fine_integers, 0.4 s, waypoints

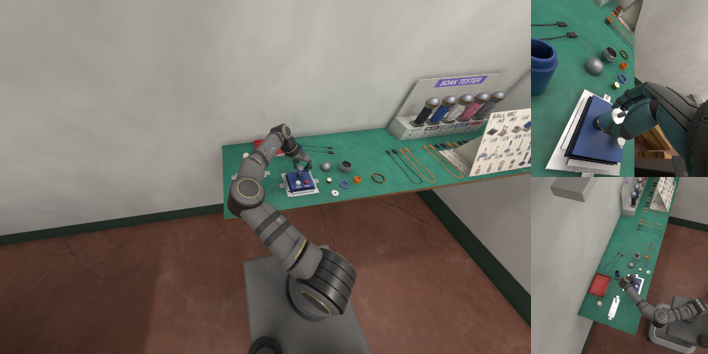R 513 -113 868, 0 0 -100, -34 -94 0, 27, tips 12 17 105, 20 57 105, 5 57 106. Base. Camera 15 145 1470, 62 -12 -78, -18 -98 0
51320,-11292,86834,-30931,5389,-5,2709,1206,1726,10464,2019,5696,10531,484,5695,10594,0,0,0

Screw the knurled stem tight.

51273,-11238,86841,-31397,-75,15,3536,1218,1426,10464,2018,6294,10530,482,6316,10545,0,-8,-1
